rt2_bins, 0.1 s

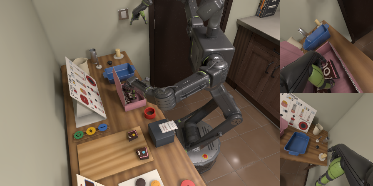R 436 -398 350, 0 0 -100, 100 0 0, 72, tips 15 -12 123, 15 106 124, 6 43 74, -10 40 66, -21 39 60. L 507 34 31, 1 -2 -100, -36 93 -2, 45, tips 15 -6 124, 15 -87 125, 6 -43 74, -10 -40 66, -22 -40 58. Base. Camera 413 1000 942, 3 -73 -68, -100 1 -6

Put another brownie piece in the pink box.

0 128 128 128 128 128 128 65 128 128 128 128 128 128 128 128 128 128 128 128 128 128 128 129 128 136 128 128 128 136 128 128 128 128 128 128 128 128 128 128 128 128 129 129 129 128 128 128
